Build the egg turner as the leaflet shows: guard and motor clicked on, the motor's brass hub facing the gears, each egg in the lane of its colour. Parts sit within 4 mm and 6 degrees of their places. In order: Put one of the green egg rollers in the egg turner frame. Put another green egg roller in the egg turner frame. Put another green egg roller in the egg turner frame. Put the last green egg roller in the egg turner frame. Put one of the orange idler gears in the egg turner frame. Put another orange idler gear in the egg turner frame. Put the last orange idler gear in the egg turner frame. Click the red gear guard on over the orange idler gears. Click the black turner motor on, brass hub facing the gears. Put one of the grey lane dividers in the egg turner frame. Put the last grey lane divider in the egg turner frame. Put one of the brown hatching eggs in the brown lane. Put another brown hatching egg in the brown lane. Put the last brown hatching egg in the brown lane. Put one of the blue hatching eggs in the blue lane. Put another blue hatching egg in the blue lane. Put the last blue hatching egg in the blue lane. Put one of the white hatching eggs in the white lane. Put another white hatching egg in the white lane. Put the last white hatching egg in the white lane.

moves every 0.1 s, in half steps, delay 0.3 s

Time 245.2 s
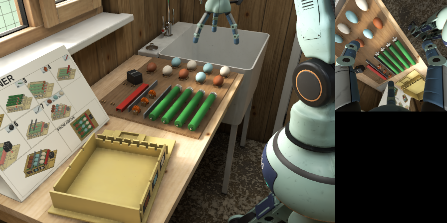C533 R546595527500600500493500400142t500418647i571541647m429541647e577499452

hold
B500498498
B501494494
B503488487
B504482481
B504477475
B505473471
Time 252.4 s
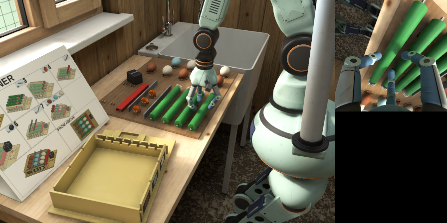C533 R533648495500600500409500541051t500467646i529517646m471517646e560503485

hold
Rt500504500i496497500m504497500
hold
Rt500504500i496497500m504497500
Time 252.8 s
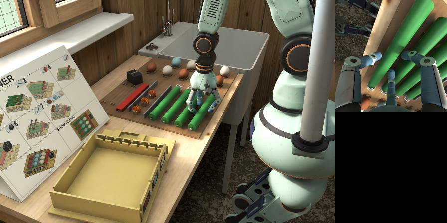C533 R533651495500600500409500541051t500467646i529517646m471517646e556505486

Rt500504500i496498500m504498500
Rt500504500i497498500
Ri496498499m504498499
Rt500506498i491495496m509495496
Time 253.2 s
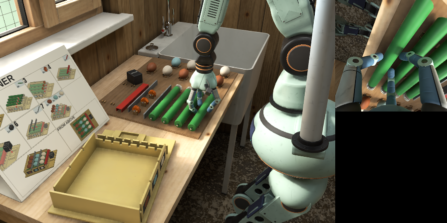C533 R533651495500600500409500541040t500472646i524514647m475514647e557505486

Rt500510496i487492494m513492494
Rt500508497i490494496m510493496
Rt500505499i498497500m502496500
Rm499497500
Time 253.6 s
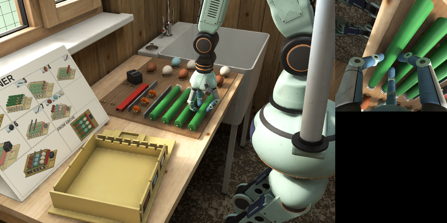C533 R533651495500600500409500541032t500473646i519513645m481513645e557505486

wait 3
R500500500t500503499i502498500m498498500
R500492500t500502499i504498501m497498501
R500480500i504499501m496499501
R500470500i502499501m498499501
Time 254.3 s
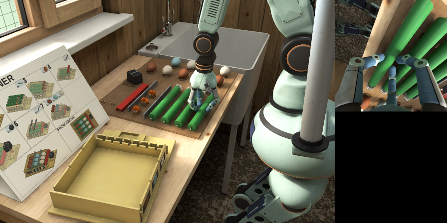C533 R533651495500600500409500541027t500474646i515512644m485512644e557505486

R500466500t500499501i504502502m496502502
R500478500i504502501
hold
hold
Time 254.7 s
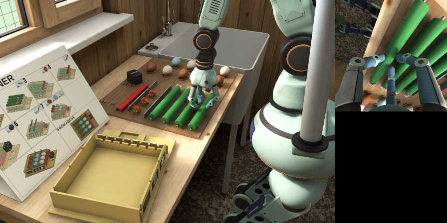C533 R533647495500600500409500541029t500476645i518511645m482511645e561502484

hold
R492472493499500502500
R480446480502500505500
R459448460507498511500
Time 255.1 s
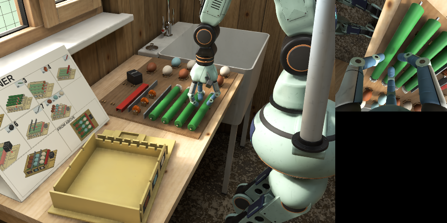C533 R533644495500600500409500541034t500474647i522513646m479513647e564501483

R440466441508500513500
R429482432509500516500
R424492428511500517500
R426498427510500519500
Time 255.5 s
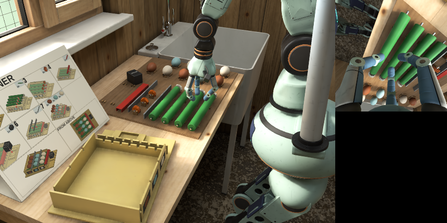C533 R528636490496600503409495541035t500474647i522513646m479513647e572497478

R424498426510500519500
R425498429509500518500
R425498431509500518500
R425496429510502519500
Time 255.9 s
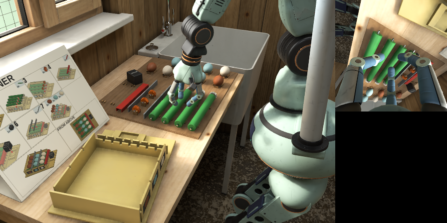C533 R512633476484598511410481539035t500474647i522513646m479513647e568498473

R424496426510502519500
R424496428510500519500
R425498431510500519500
R425498429510500520500
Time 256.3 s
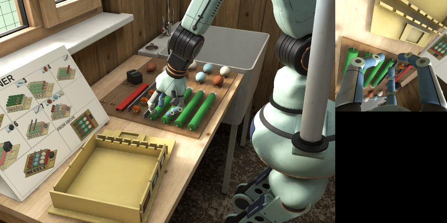C533 R495632460472594519414466537035t500474647i522513646m479513647e560501465

R425498429510500519500
R425496431510500519500
R424498428512500519500
R425498429512500519500
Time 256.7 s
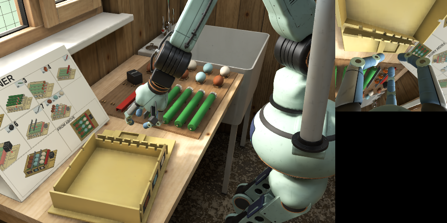C533 R478631445459587527419452534035t500474647i522513646m479513647e550508454

R425500429510498519500
R428506434510498519500
R434518441509500516500
R454530456507500511500
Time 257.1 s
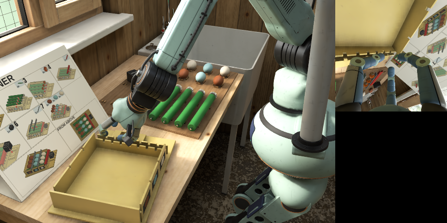C533 R462631429448579534427439530035t500474647i522513646m479513647e542517442

R475536476504498508500
R490524492
R496510499
R500504500500500500500
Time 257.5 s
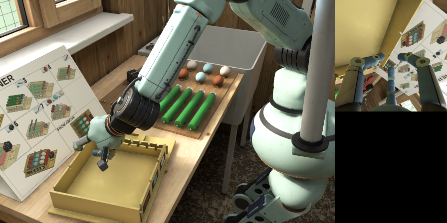C533 R448634417441570539434430525035t500474647i522513646m479513647e535530431

hold
hold
hold
R523498525498500495500t500492500i507504500m492504500
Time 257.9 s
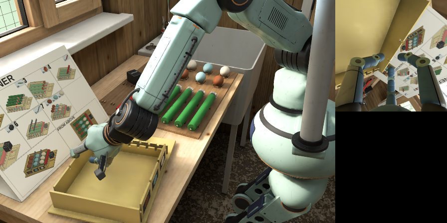C533 R447637415439569539435428525035t500474647i522513646m479513647e533533430

R548498549493500489500
R568498565489500483500
R576498572488500481500
R580498575488500481500t500499500m499501500
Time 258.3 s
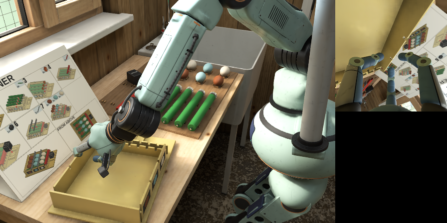C533 R450637419441571538433430525043t500470647i525515646m475514647e534532431

R580498575488502481500
R581498577488502481500
R581498577488500481500
R580498575488500479500
